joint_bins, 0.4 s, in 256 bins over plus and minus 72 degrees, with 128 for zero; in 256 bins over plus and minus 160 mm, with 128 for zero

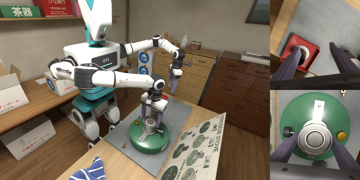R joints 104 9 -110 70 -70 79 -36, 530 -32 143, 0 0 -100, -100 -5 0, 84. L joints 115 55 -114 93 -76 86 -105, 486 330 182, 0 0 -100, 64 -77 0, 75. Torso joints 374. Base. Camera 755 -507 682, -50 68 -54, 79 61 5

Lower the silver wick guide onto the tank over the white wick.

127 128 128 128 128 127 128 208 128 128 128 128 128 128 128 150 128 128 128 128
